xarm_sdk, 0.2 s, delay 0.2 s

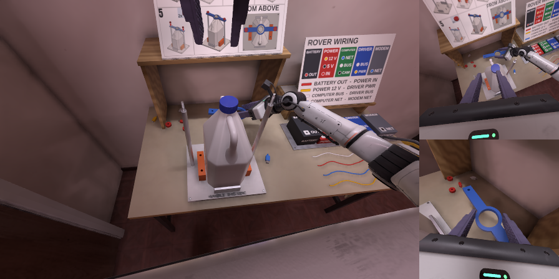R 672 -262 112, 63 43 -65, 56 -83 0, 75. L 402 -78 529, 55 -19 -81, -33 -94 0, 42. Base. Head -11 52. Camera 144 -15 614, 61 -12 -78, -20 -98 0
right.set_servo_cartesian([672.0, -262.5, 112.0, -179.8, -49.7, 33.8])
right.set_gripper_position(499)
left.set_servo_cartesian([401.9, -77.8, 529.4, -179.8, -35.6, -19.7])
left.set_gripper_position(278)
base.move(0.0, 0.0, 0.0)
head.move(-11.4, 51.6)

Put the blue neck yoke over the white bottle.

right.set_servo_cartesian([657.0, -280.4, 206.4, -180.3, -50.0, 34.7])
right.set_gripper_position(432)
left.set_servo_cartesian([401.5, -77.6, 529.7, -179.8, -35.6, -19.7])
base.move(0.0, -0.2, 0.0)
